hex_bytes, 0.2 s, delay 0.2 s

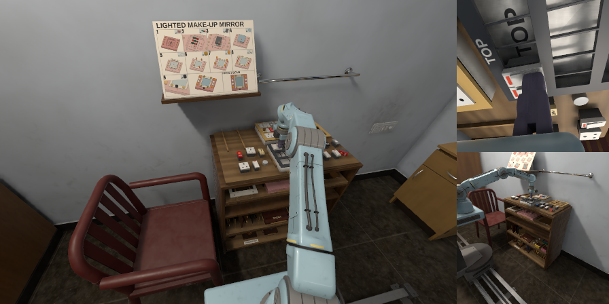R 276 582 760, 0 100 2, 19 2 -98, 0. Base. Head -11 40. Camera 1437, 0 64 77, 100 0 0

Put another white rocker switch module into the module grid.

7EE7FB728800800800FFF800800800800800
